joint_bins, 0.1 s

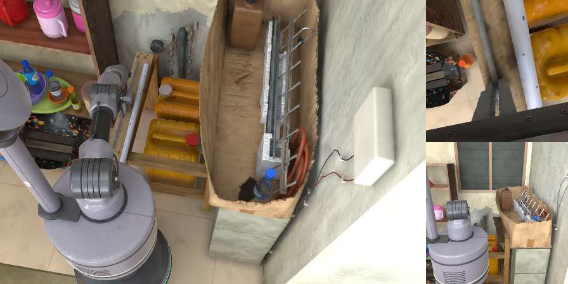R joints -12 99 38 -13 50 -1, 595 115 12, 0 0 -100, -1 -100 0, 8. Torso joints 68. Camera -432 -326 1765, 47 1 -88, 15 -99 7

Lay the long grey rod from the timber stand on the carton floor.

128 115 146 130 121 130 0 128
